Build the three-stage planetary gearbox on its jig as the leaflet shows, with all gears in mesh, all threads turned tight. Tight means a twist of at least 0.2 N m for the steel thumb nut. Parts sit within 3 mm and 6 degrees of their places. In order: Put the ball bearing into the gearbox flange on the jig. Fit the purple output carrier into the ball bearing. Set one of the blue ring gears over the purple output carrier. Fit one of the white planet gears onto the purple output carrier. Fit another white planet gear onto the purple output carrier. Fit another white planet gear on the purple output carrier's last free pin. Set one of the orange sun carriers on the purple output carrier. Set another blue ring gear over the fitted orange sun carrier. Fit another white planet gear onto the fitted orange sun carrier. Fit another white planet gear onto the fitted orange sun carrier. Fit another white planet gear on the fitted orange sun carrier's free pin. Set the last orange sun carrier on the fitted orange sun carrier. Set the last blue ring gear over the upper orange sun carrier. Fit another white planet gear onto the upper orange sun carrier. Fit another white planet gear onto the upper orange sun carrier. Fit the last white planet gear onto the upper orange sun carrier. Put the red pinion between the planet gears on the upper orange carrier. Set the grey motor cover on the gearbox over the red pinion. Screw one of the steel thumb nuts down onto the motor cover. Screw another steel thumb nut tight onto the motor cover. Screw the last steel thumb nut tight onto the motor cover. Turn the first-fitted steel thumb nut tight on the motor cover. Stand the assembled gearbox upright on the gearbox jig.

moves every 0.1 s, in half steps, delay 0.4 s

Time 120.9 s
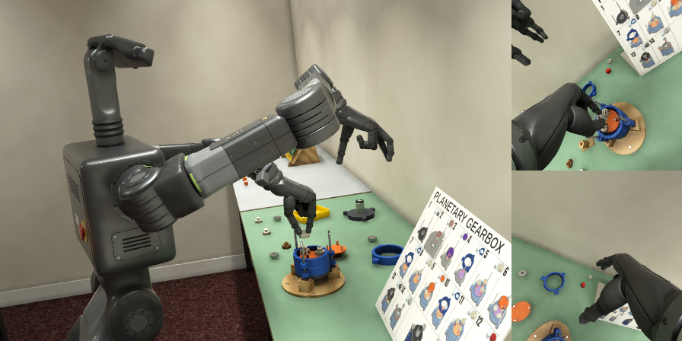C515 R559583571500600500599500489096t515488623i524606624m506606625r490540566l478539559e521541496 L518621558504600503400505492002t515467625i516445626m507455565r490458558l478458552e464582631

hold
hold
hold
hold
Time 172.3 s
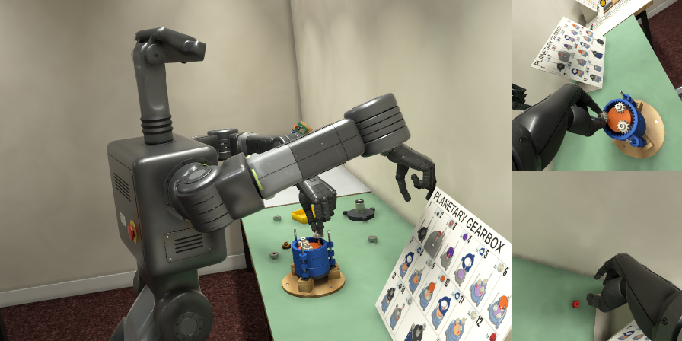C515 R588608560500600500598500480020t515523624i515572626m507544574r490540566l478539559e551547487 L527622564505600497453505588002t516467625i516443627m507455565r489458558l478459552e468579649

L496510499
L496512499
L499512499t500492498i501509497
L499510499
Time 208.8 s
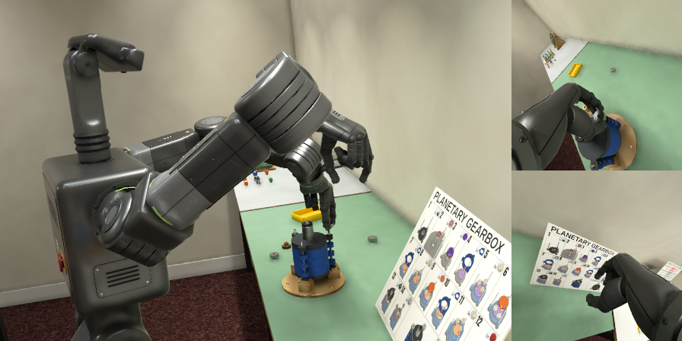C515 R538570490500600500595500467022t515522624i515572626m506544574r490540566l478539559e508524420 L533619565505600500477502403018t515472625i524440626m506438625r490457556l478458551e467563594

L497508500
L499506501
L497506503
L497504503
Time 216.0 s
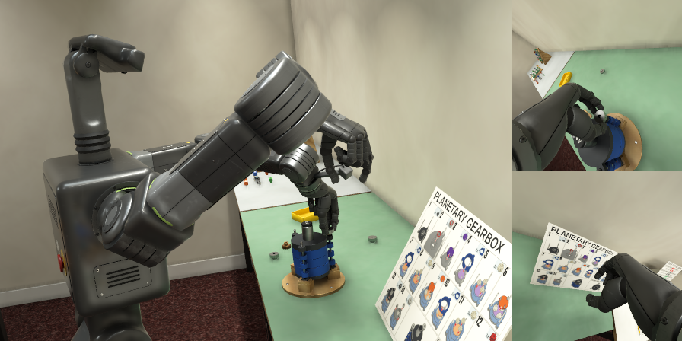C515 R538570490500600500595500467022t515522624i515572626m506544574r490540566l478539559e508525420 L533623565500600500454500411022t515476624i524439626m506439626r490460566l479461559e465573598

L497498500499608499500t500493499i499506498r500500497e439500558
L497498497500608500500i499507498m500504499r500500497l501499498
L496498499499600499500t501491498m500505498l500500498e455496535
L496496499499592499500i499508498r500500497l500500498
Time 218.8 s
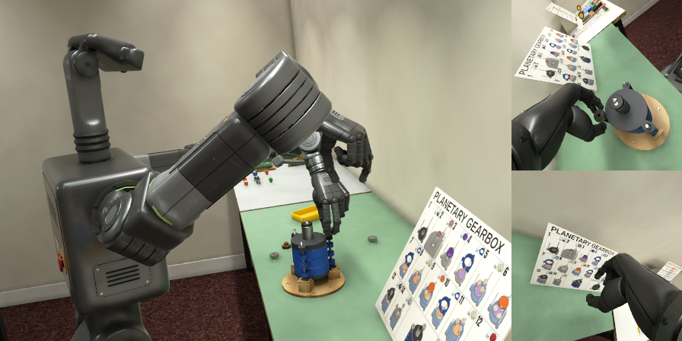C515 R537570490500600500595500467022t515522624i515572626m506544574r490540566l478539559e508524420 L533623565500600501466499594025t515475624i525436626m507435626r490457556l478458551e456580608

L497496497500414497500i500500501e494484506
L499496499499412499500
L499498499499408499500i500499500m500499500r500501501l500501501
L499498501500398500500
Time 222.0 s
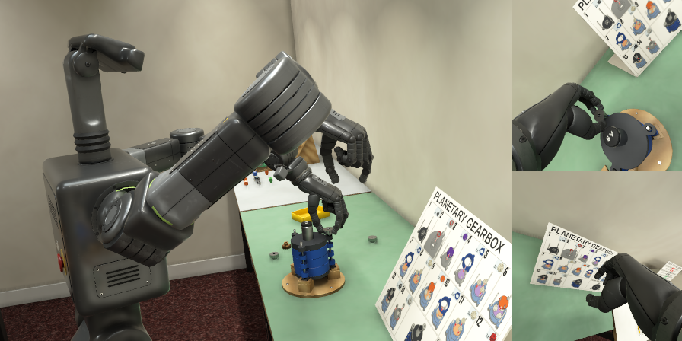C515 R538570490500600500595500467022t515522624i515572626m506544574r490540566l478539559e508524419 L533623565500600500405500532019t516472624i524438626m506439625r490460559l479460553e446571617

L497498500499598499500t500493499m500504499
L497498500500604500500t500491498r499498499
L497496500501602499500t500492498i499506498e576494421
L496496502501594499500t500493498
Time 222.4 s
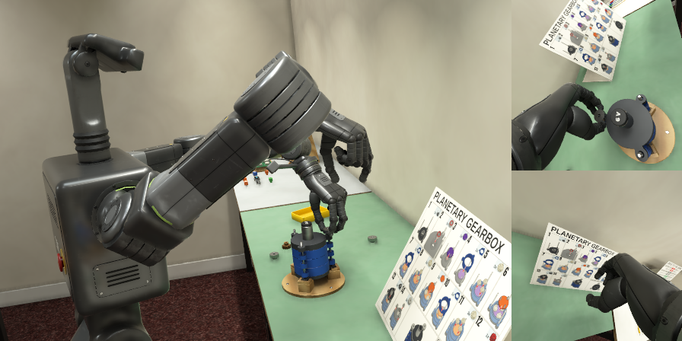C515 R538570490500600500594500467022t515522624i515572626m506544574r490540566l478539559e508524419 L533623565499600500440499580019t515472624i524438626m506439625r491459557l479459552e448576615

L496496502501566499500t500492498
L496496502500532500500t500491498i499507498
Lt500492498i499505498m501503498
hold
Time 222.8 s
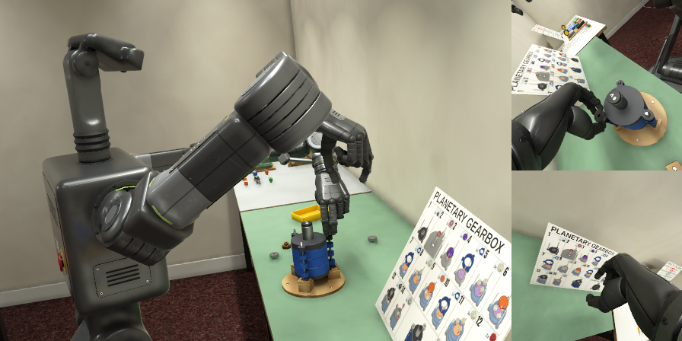C515 R538570490500600500594500467022t515522624i515572626m506544574r490540566l478539559e508524419 L533623564500600500497500600019t515472624i523438626m506439625r490458556l478458551e461578603

hold
L499496501500484500500t500493499
L499498501500464500500t500497499i500503499m500502499
L497498503501428499500t500501500i500499500m499500500e445504572
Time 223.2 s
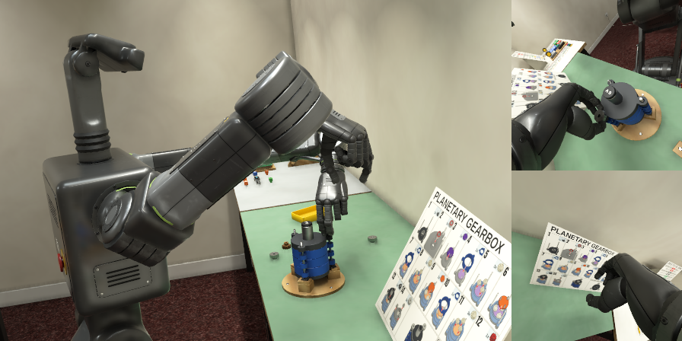C515 R538570490500600500595500467022t515522624i515572626m506544574r490540566l478539559e508524419 L533623564500600499526501596019t515473624i524438625m506438625r490458556l478458551e467577594

L497496503501400499500m500499500
L497496503499388499500t501502500i500498500m500498500e418488585
L497498500499394499500t501503500i500498500m500498500
L497498500499402499500t500502500i500498500m500498500e447460546
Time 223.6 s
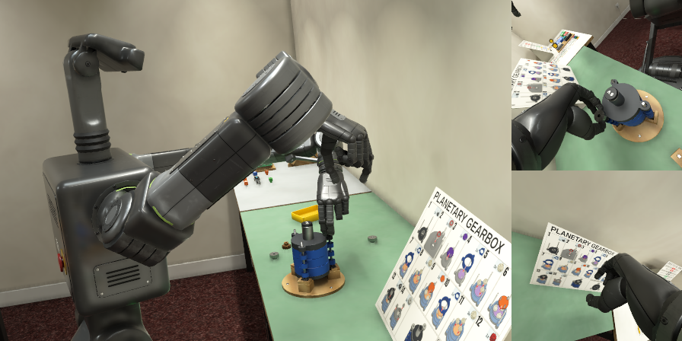C515 R538570490500600500595500467022t515522624i515572626m506544574r490540566l478539559e508524419 L533623564500600500510500600020t514473624i524438625m507438625r490458556l478458551e465577597

L499498499499412499500i499498500
L497498500499418499500t500499500
L499498499499420499500i500498500m500498500r500502502l500501501e490448504
L499498499497420500500r500502506l501502505
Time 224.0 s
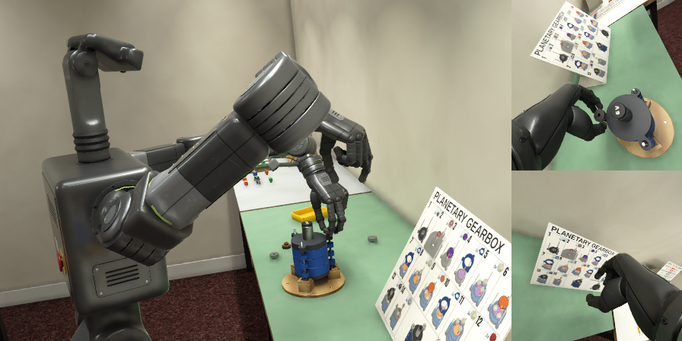C515 R537570490500600500595500467022t515522624i515572626m506544574r490540566l478539559e508524419 L533623565500600501440499580026t515475624i524435625m506435625r490458556l478458551e451575613

L499498499499422501500r500500505l500501504
L497500500500418500500r500500504l501502504
L499496501500404500500r500500502l501502503e542484465
L497498500500392500500r500500502l501501503
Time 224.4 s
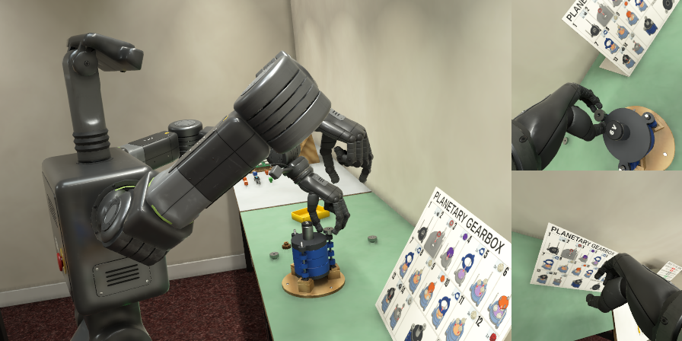C515 R538570490500600500594500467022t515522624i515572626m506544574r490540566l478539559e508524419 L533623565500600500406500535027t515475624i523433626m507433625r490459557l478459552e445566617

L497498497500384500500r500500502e568490435
L497496497501378501500r500500502
L499496499501386501500r500500502l500500501
L497498500501404501500e555510431
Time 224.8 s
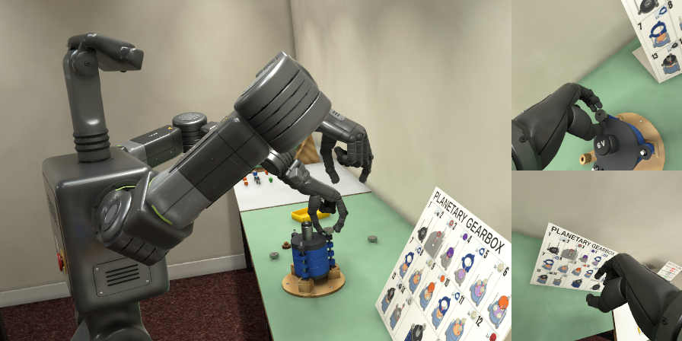C515 R538570490500600500595500467022t515522624i515572626m506544574r490540566l478539559e508524420 L533623565500600499403500475027t514474624i524432626m507432625r490459562l479461557e450561613

L496498502501440501500r500501501
L496498502501474501500
hold
hold
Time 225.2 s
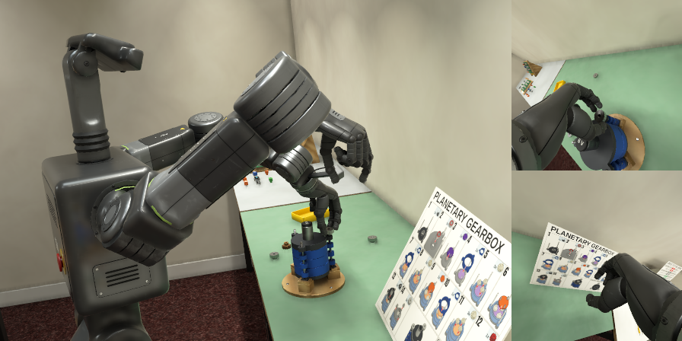C515 R538570490500600500594500467022t515522624i515572626m506544574r490540566l478539559e508524420 L533623565500600499449500414028t515475624i524432626m507432625r490459565l479461559e463561600

Lt500499500
Lt500495500i500505500m500505500r500500501l500500501
L497498500500504500500
L497498500500506500500t500499500i500506500m500505500
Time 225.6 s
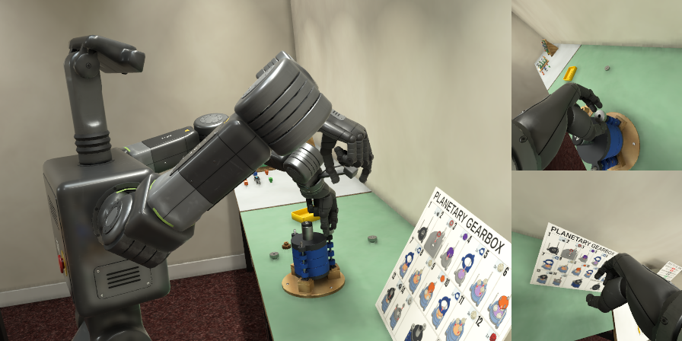C515 R538570490500600500595500467022t515522624i515572626m506544574r490540566l478539559e508525420 L533623565500600500466500406028t515475624i524432626m507432625r490460565l479461559e467561594

L497498503500508500500t500501500i500506500m500506500
L497498503499512499500t500498499i500501499m500501499
L497498500499518499500t501491498i499502499m500502499r500500499l501500499
L499498499500534500500t501486497i499503498m500502498r500500497l501500497
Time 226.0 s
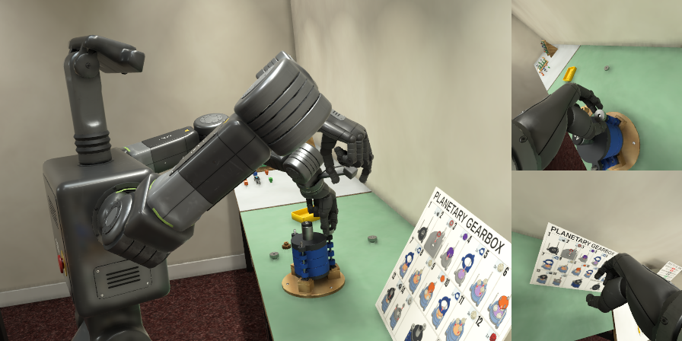C515 R538570490500600500595500467022t515522624i515572626m506544574r490540566l478539559e508525420 L533623565500600500465500406022t515473625i524436626m507436626r490460566l478461560e467561594

L497498500500558500500t501486497i499505499m499504499e468488539
L499498501500580500500m499505498r500500497l501500497
L497498503499596499500i499506498r500500497l501499497
L499498501499604499500t500489497m500505498r500500497e439506563
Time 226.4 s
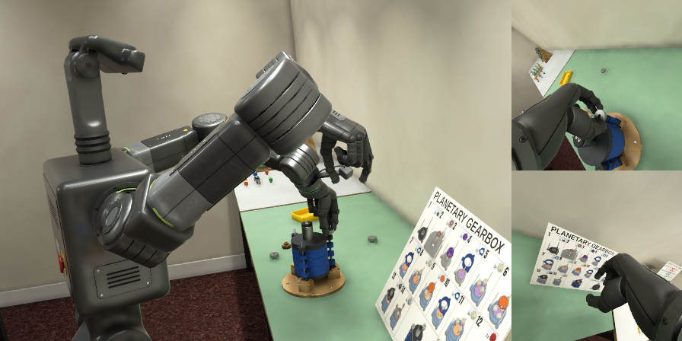C515 R538570490500600500595500467022t515522624i515572626m506544574r490540566l478539559e508525420 L533623565500600500455500411020t515473624i524437625m507438625r490460566l479461559e466561596

L499498501499608499500t499489497r500500497l500500498
L497498500499604499500r500500497l500500498e450502543
L497498500499592499500e460494531
L497496500499584499500
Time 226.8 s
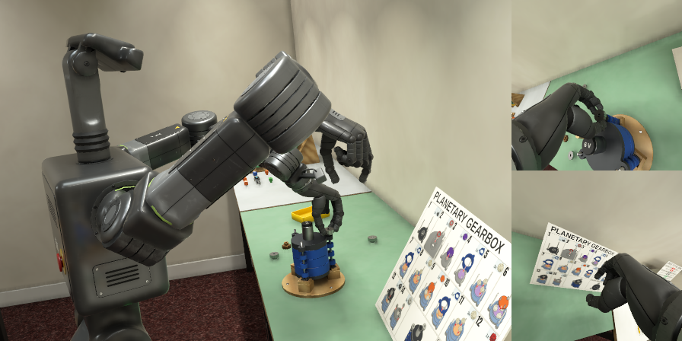C515 R538570490500600500595500467022t515522624i515572626m506544574r490540566l478539559e508524420 L533623565500600500414500449019t516471624i524437625m506438625r490460562l479461555e458560606

L497498500499580499500r500499498l500499498
L499498501499578499500
L499496499499578499500e510556498
L499496499500584500500e521584487
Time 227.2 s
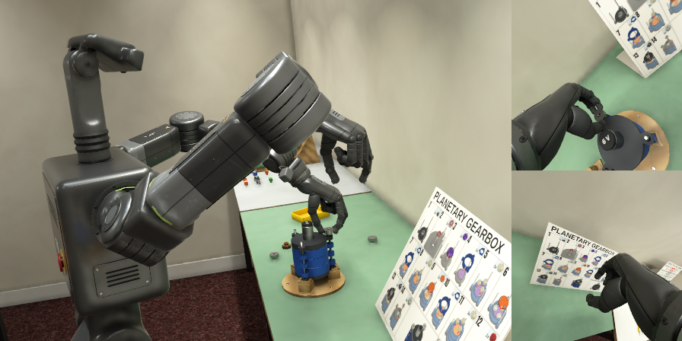C515 R538570490500600500595500467022t515522624i515572626m506544574r490540566l478539559e508524420 L533623565499600500401499515019t516471624i523437625m506438625r490460559l479460553e448560615

L497498500500592500500t499489497r500499499l500499499e536586471
L497498500500600500500
L497498500500606497500
L496498499500602497500r499498499
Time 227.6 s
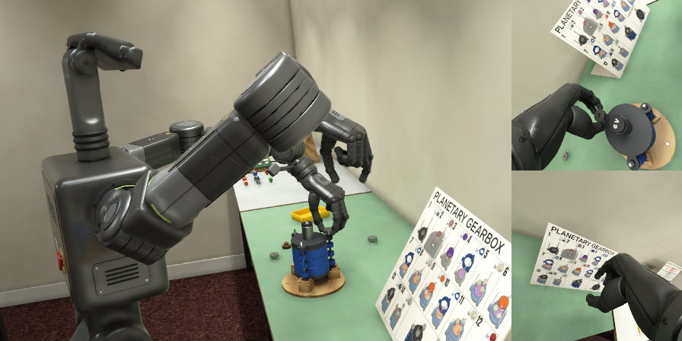C515 R538570490500600500595500467022t515522624i515572626m506544574r490540566l478539559e508524419 L533623565500600500424500564019t515471624i523437625m506438625r490460557l479460551e446566616

L496498499500590500500e571486421
L496498499500562500500
L497496500501530499500
hold
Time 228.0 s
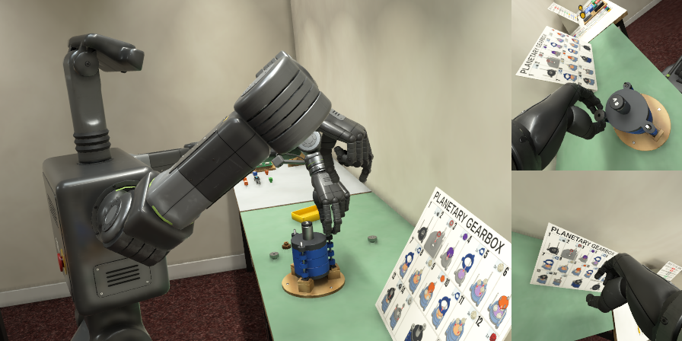C515 R538570490500600500595500467022t515522624i515572626m506544574r490540566l478539559e508524419 L533623565500600500483500598019t515471624i523437625m506437625r490459556l478459551e456579608

hold
hold
L497498503500484500500t500493498i500504499m500503498
L499498501500464500500t500498500i500501500m500501500e475500534
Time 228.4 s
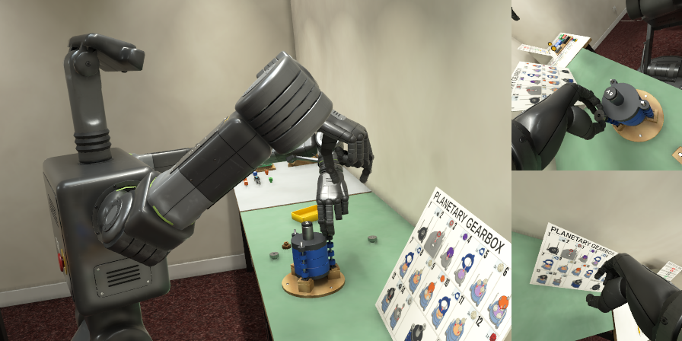C515 R538570490500600500595500467022t515522624i515572626m506544574r490540566l478539559e508524419 L533623564500600499519501598019t515471624i523437625m506438625r490457556l478459550e465577597

L497498503500430500500t500501500i500499500m500499500
L497498503500402500500t501502500i499498500m500499500
L497498503500392500500t501502500i499498500m500498500e427486574
L497496500499400499500t501502500i500498500m500498500e442462555
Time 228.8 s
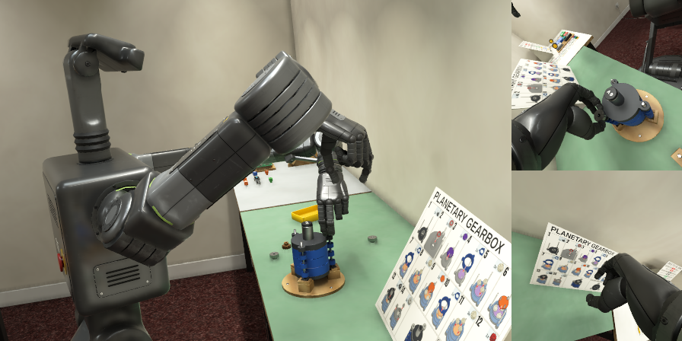C515 R538570490500600500595500467022t515522624i515572626m506544574r490540566l478539559e508524419 L533623564500600500515500599019t514471624i524437625m506437625r490457556l478459550e465577598

L497496500499408499500t500501500i500498500
L499498499499416499500
L499498499499422499500m500498500r500501502l500501501
L499498499500424500500r500501504l501502505e493446502
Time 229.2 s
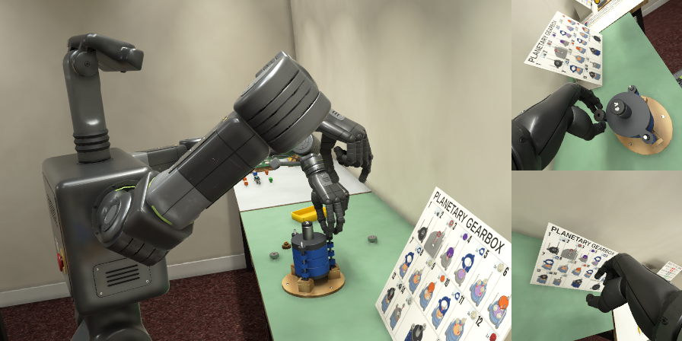C515 R537570490500600500595500467022t515522624i515572626m506544574r490540566l478539559e508524419 L533623565499600501450499587024t514474624i523434625m506435626r490457556l478459550e453576611

L497498500500422500500l500501504
L499496499500420500500r500501506l501502504
L499498499500414500500r500500504l501501504e528480477
L500498500500402500500t501500500i500499500
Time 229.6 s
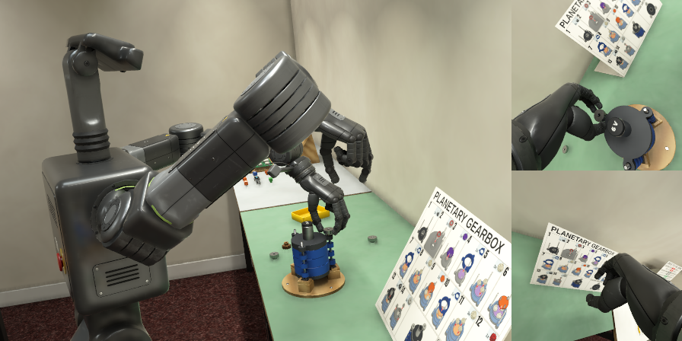C515 R538570490500600500595500467022t515522624i515572626m506544574r490540566l478539559e508524419 L533623565500600500411500546026t515474624i523433625m506433626r490458557l478459551e446568617

L499498499500388500500r500500502l500499503e557490449
L497498497500382500500l500500501
L497498500500382500500l500500501e571498424
L497498500500390500500r500501501
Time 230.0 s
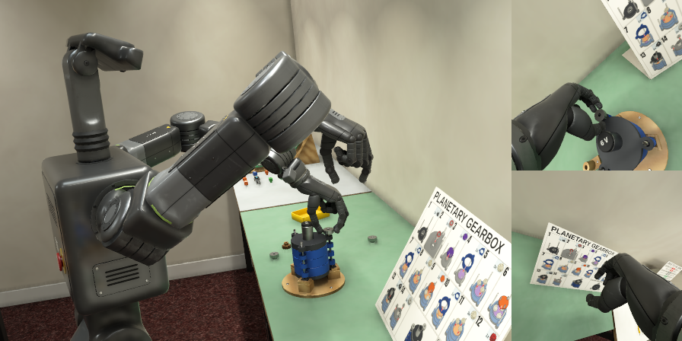C515 R538570490500600500595500467022t515522624i515572626m506544574r490540566l478539559e508524420 L533623565500600500400500490026t514473624i523433625m506432626r490459563l479461557e448560614

L497498500501408501500
L497498500501446501500r500501501
L496498502501480501500
hold
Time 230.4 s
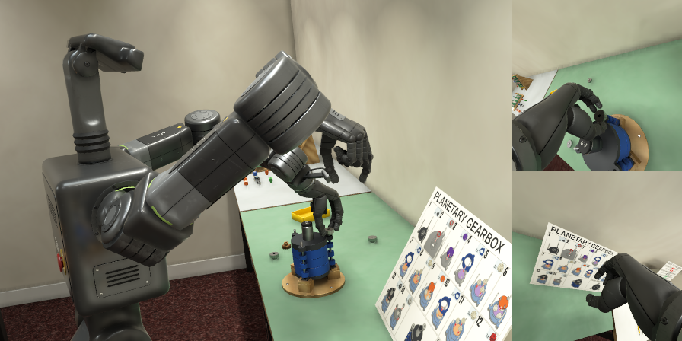C515 R538570490500600500595500467022t515522624i515572626m506544574r490540566l478539559e508524420 L533623565500600499437500422028t515475624i523432625m506432626r490459564l478461559e460559603

hold
Lm500501500r500500501l500500501
Li500505500m500506500
L497498500500504500500
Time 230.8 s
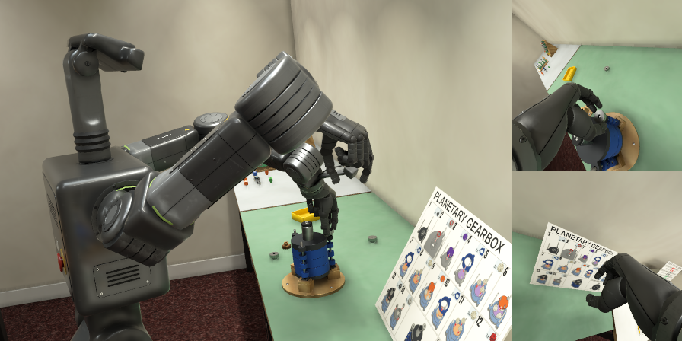C515 R538570490500600500594500467022t515522624i515572626m506544574r490540566l478539559e508524420 L533623565500600500466500406028t515475624i523432625m506432626r490460565l478461559e467561594

L497498500500506500500i500505500m500506500
L499498501499510499500i500505500m500506500
L499498501499516499500i500505500m500501500
L497498500500526500500i500503500
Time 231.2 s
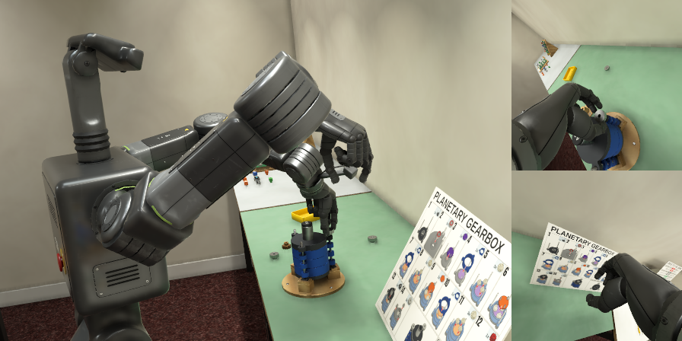C515 R538570490500600500595500467022t515522624i515572626m506544574r490540566l478539559e508524420 L533623565500600500466500406025t515475624i523434625m506435626r490460566l478461560e467561594

L499498499500546500500t500495499i500501499m500503498r500500499l501500499e477490530
L497498500500568500500t500491498i499503498m500506497r500500497l501500497
L497498500500588500500t500493498m500505498e449490559
L497498500499600499500t500492499i499504499r500500497
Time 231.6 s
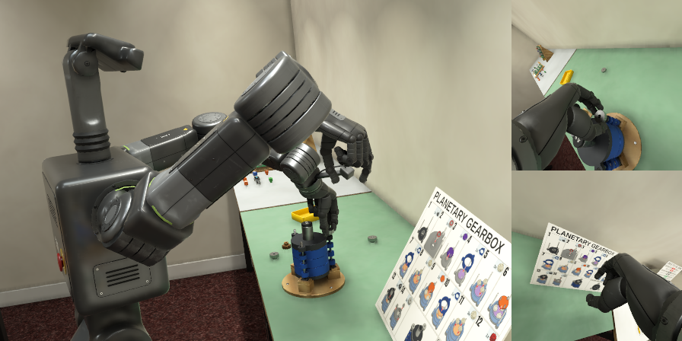C515 R538570490500600500595500467022t515522624i515572626m506544574r490540566l478539559e508524420 L533623565500600500457500410021t515475624i524439626m506439626r490460566l478461560e466561596

L497496500499608499500t499492498m500505498r500500497l501499497
L494496500499608499500t499491498i500506499m500506498e439506555
L497496500499598499500t499490498i499507498r500500497e453494538
L497498500499586499500r500500497l500500498
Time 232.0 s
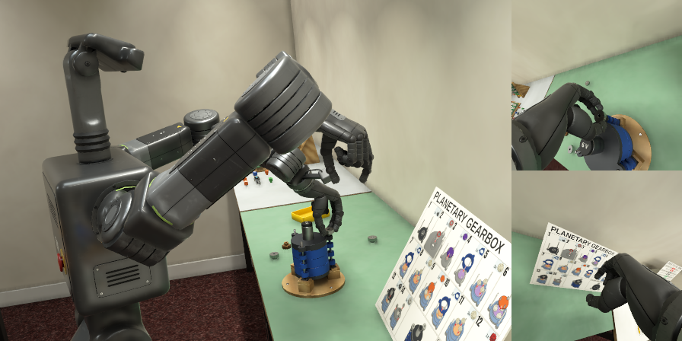C515 R538570490500600500595500467022t515522624i515572626m506544574r490540566l478539559e508524419 L533623565500600500419500441020t516473624i523438625m506439625r490460564l479461557e459559604

L497498500499580499500l500500498
L497498500500576500500m500507497r500499497l500500498
L499498501500576500500
L499498501499578501500e508574497
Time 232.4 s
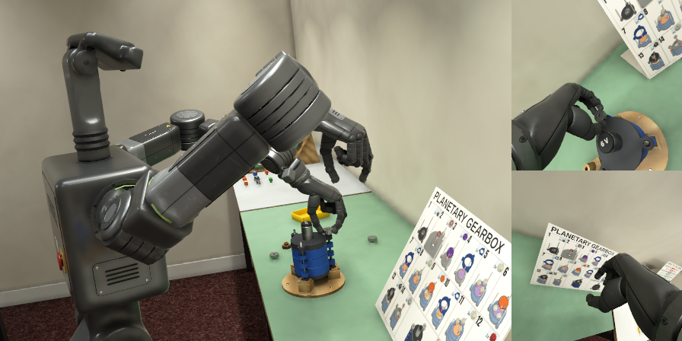C515 R538570490500600500594500467022t515522624i515572626m506544574r490540566l478539559e508524419 L533623565500600500400500508019t516473624i524438626m506439626r490460560l479460555e448559614

L497498500497586500500r500499499l500499499e525592483
L496498502497594500500t499492498i500505498m500505498
L496498502500602500500t499493498r500499499
L496498502501606499500r499498499l500499499
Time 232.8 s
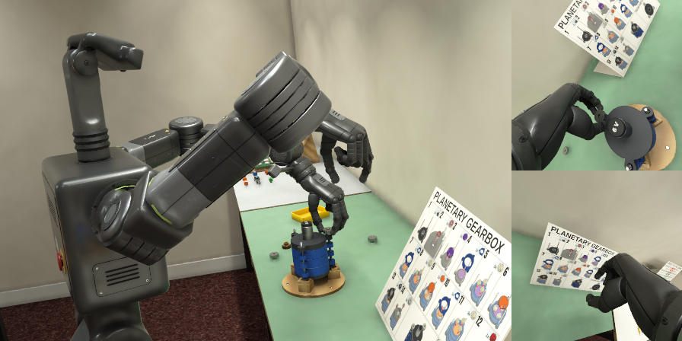C515 R538570490500600500595500467022t515522624i515572626m506544574r490540566l478539559e508524419 L533623565500600501415500553019t516473624i523438626m506439626r490459558l479460552e446564616

L497498500501598499500t499494498i499505499
L496498502500584500500l500499500e565484424
L496496502500552500500
L496496502500522500500
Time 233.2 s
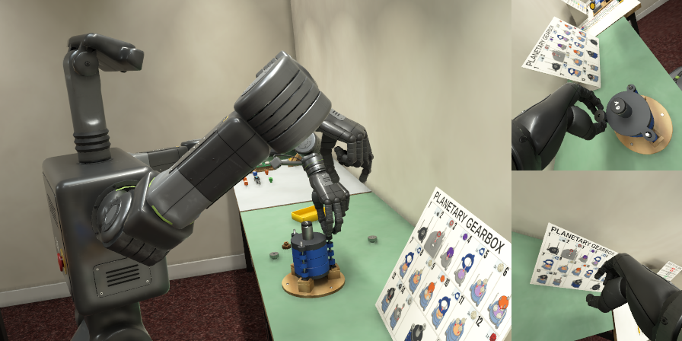C515 R538570490500600500594500467022t515522624i515572626m506544574r490540566l478539559e508524419 L533623565500600500472500596019t516473624i524438625m506439626r490458557l478459551e454577610

hold
hold
L497496503
L497496503501492499500t500496499i499502499m500502499
